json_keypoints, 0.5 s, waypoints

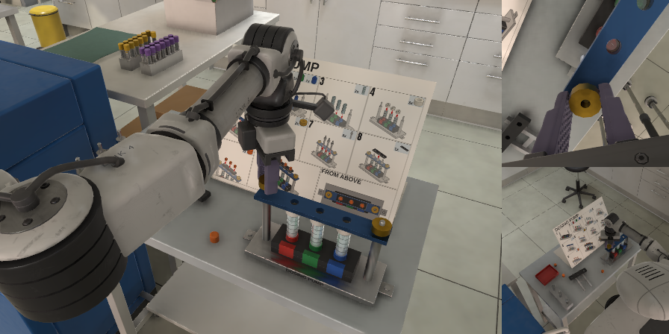R 628 -356 154, -1 -1 -100, -69 -73 1, 27. Base. Camera 167 -597 579, 68 41 -61, 50 -86 -1
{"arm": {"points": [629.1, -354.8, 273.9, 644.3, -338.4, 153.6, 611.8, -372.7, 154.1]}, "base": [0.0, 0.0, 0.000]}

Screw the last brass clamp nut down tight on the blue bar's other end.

{"arm": {"points": [629.3, -354.5, 265.0, 642.3, -340.4, 144.8, 614.6, -369.6, 145.2]}}
